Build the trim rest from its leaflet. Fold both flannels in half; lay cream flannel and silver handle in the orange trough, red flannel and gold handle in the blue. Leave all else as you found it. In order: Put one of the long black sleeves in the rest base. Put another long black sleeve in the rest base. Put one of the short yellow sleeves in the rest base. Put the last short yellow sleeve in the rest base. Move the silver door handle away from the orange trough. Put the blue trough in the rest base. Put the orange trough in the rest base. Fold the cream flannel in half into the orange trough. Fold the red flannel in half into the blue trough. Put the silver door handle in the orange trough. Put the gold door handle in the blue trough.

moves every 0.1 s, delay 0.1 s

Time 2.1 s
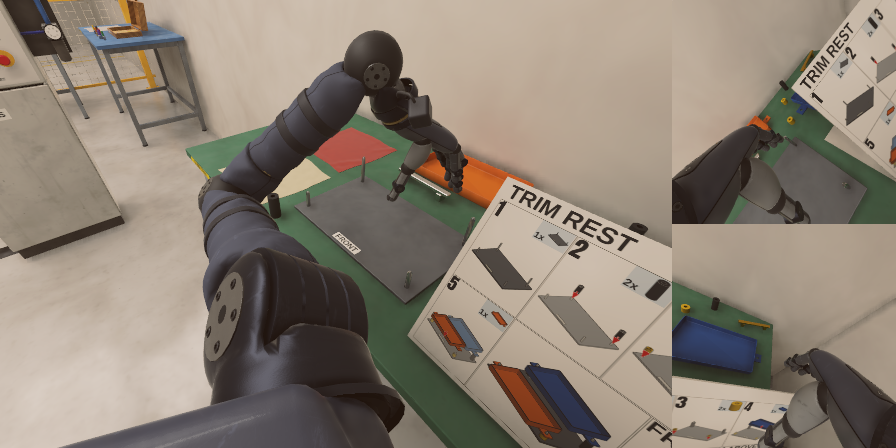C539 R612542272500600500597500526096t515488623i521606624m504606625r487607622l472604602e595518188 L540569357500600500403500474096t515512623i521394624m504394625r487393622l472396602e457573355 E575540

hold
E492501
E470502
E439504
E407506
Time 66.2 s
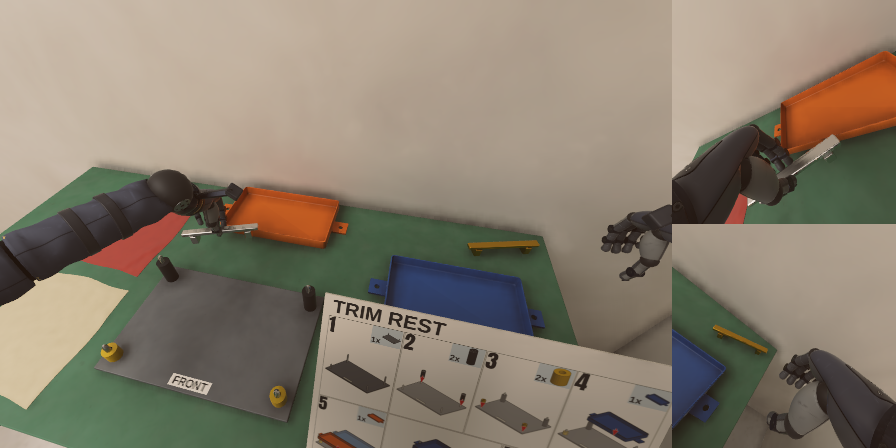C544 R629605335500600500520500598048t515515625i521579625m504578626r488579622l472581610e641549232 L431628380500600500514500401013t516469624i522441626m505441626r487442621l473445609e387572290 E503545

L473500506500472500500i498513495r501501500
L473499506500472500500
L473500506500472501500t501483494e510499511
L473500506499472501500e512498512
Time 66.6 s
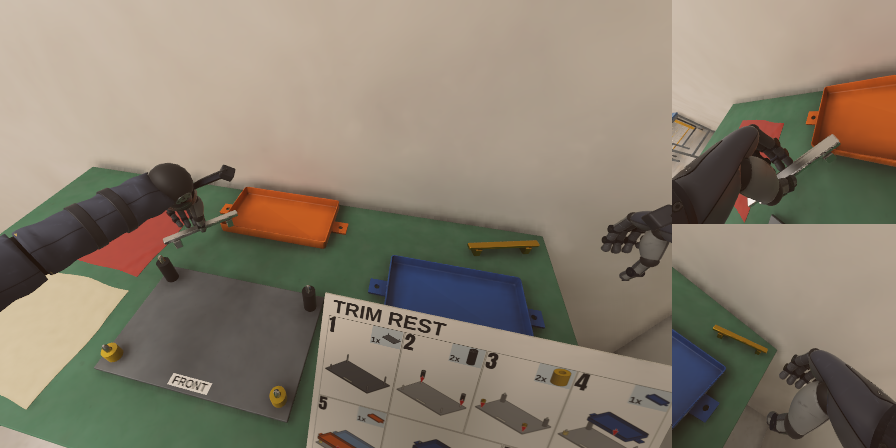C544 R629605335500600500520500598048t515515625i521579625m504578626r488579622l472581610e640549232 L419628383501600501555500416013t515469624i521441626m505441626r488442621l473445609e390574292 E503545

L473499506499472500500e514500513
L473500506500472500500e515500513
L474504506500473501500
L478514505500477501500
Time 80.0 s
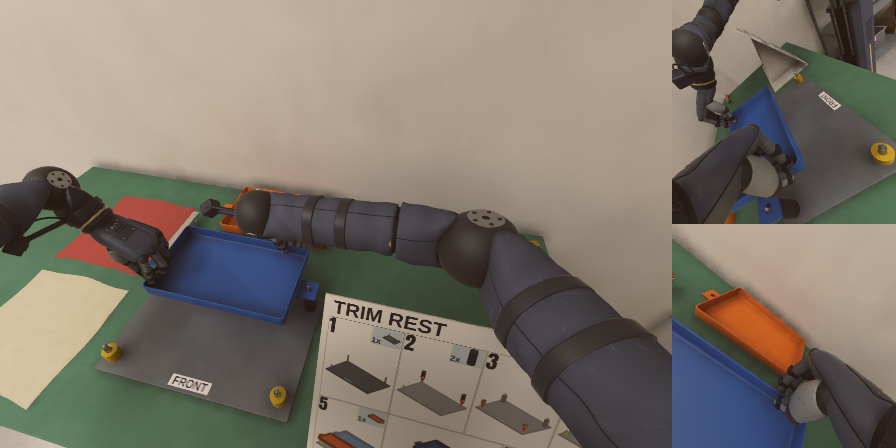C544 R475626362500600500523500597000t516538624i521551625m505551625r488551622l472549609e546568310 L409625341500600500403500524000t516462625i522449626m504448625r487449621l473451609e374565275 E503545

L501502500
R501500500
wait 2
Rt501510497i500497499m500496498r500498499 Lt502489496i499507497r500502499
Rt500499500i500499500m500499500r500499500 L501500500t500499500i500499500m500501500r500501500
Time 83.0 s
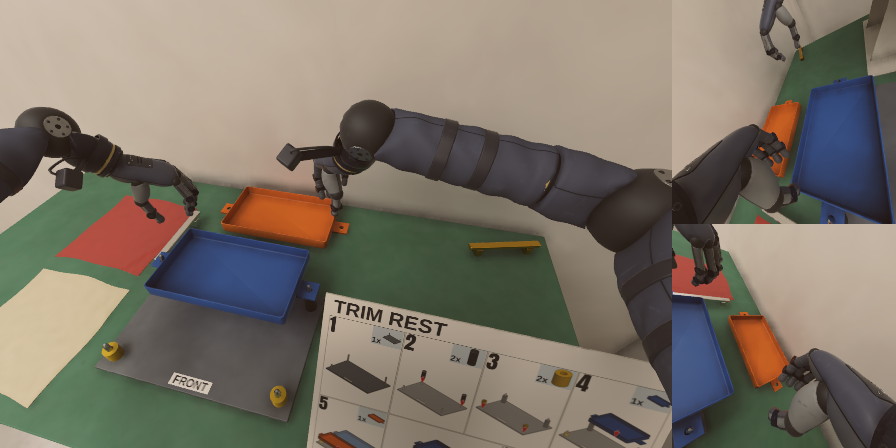C544 R499593361500600500464500593038t515520624i521573625m504573625r488574622l472576609e583552308 L421602364500600500410500456038t515480624i521426626m504427626r487426622l473424609e376559280 E503545

L498500499 B496500531
L498500499 B496500538
R499499499 B495500545
R499500500 L499500499 B494500551
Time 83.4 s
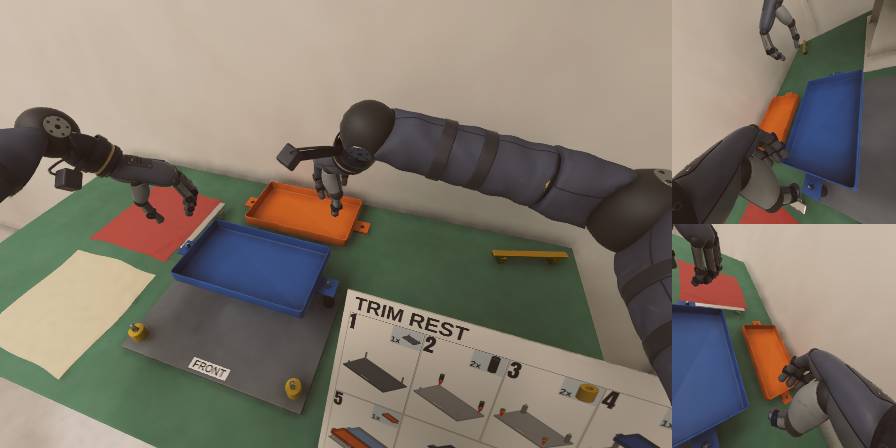C544 R499593361500600500464500593038t515520624i521573625m504573625r488574622l472576609e584552308 L421602364500600500410500456038t515480624i521426626m504427626r487426622l473424609e376559280 E503545

B493500557
B492500563
R499499499 B492500568
B491499572
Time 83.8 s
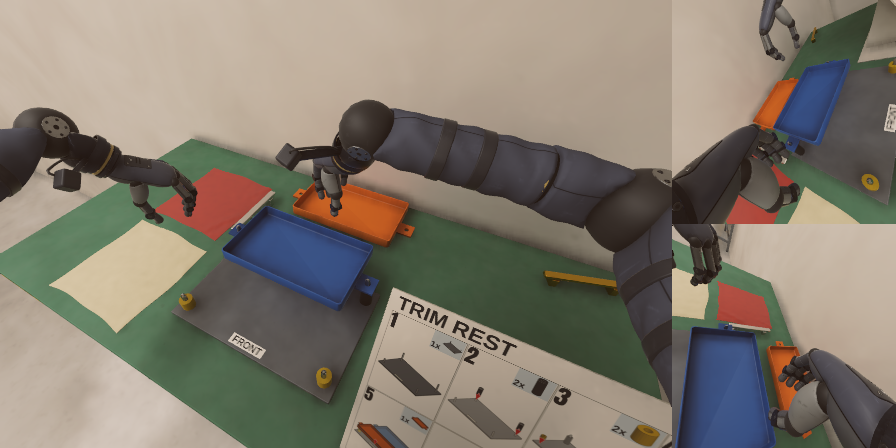C544 R499593361500600500464500593038t515520624i521573625m504573625r488574622l472576609e583552308 L420602363500600500410500456038t515480624i521426626m504427626r487426622l473424609e376559280 E503545

B491499575
B491499577
L500499499 B490499579
R500500499 B490499581
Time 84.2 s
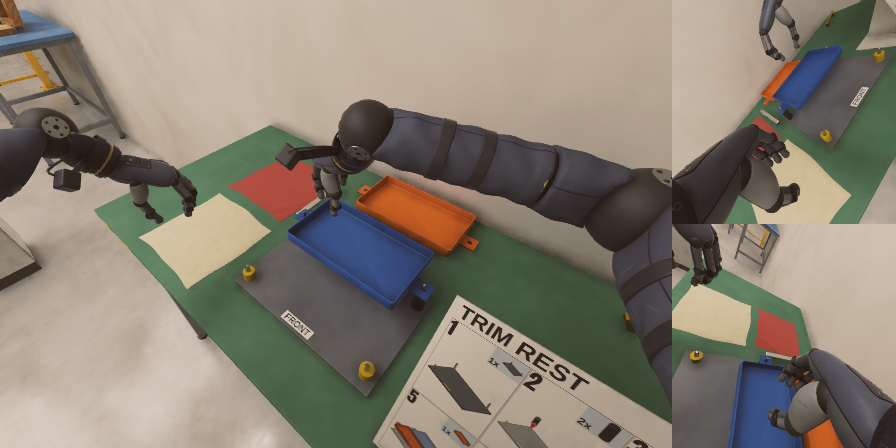C544 R499593361500600500464500593038t515520624i521573625m504573625r488574622l472576609e583552308 L420602363500600500410500456038t515480624i521426626m504427626r487426622l473424609e376559280 E503545

B490499582
B490499581
B490499580
B491499578
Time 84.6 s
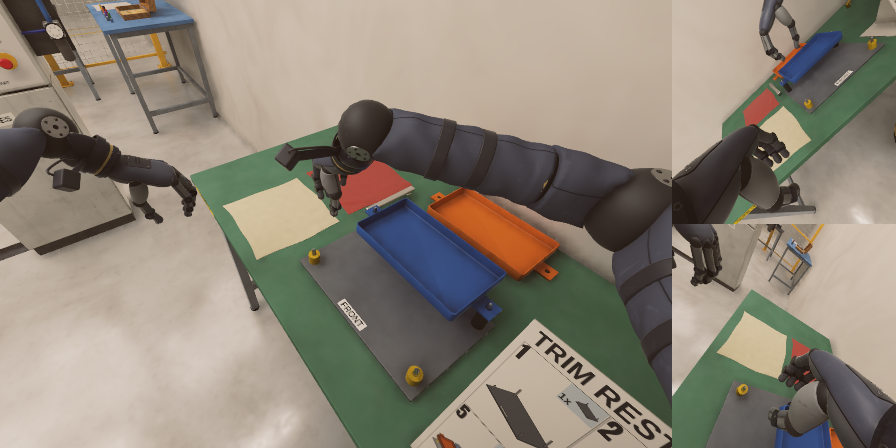C544 R499593361500600500464500593038t515520624i521573625m504573625r488574622l472576609e583552308 L420602363500600500410500456038t515480624i521426626m504427626r487426622l473424609e376559280 E503545

B491499576
B491499573
B492499569
B492499563
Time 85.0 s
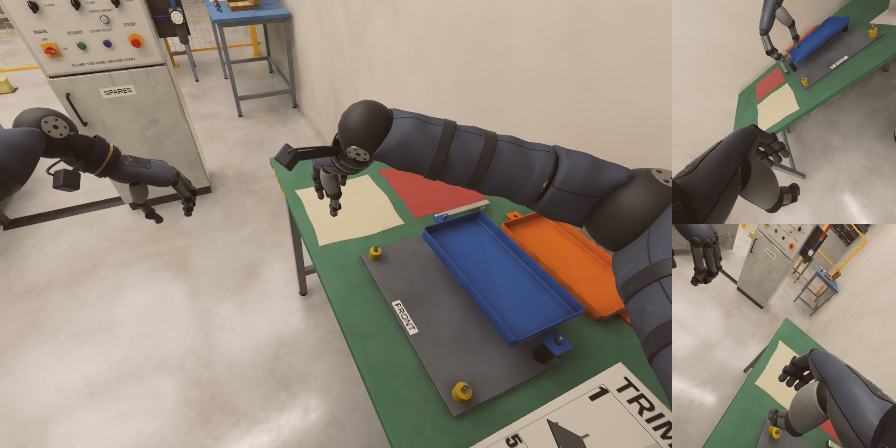C544 R499593361500600500464500593038t515520624i521573625m504573625r488574622l472576609e583552308 L420602363500600500410500456038t515480624i521426626m504427626r487426622l473424609e376559280 E503545

B493499558
B494499552
R502500500 B495499547
L501500501 B495500540
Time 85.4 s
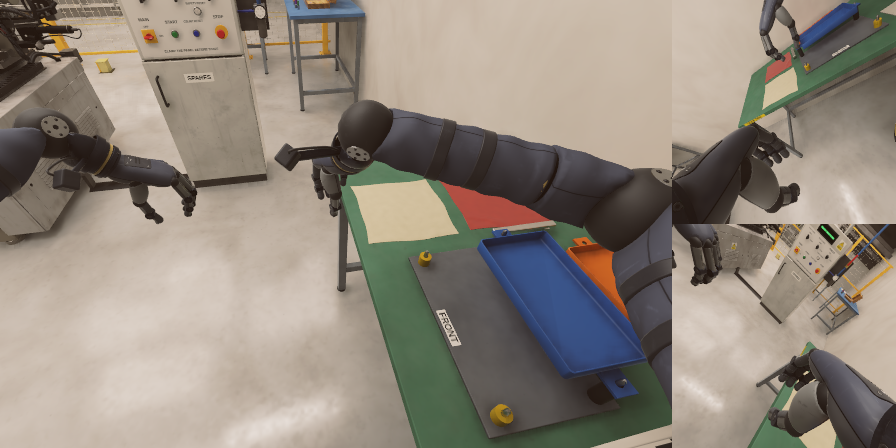C544 R499593361500600500464500593038t515520624i521573625m504573625r488574622l472576609e583552309 L420602363500600500410500456038t515480624i521426626m504427626r487426622l473424609e376559280 E503545

B496500533
L502500500 B497500525
B498500518
R502500501 L502500501500500500500 B499500510
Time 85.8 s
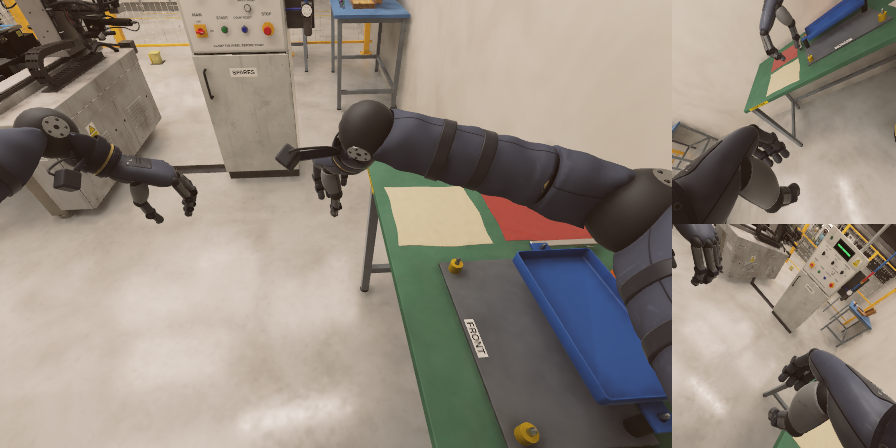C544 R499593361500600500464500593038t515520624i521573625m504573625r488574622l472576609e584552309 L421602364500600500410500456038t515480624i521426626m504427626r487426622l473424609e376559280 E503545

B501500504
B505500501
R501500500 B512500500
B519500500
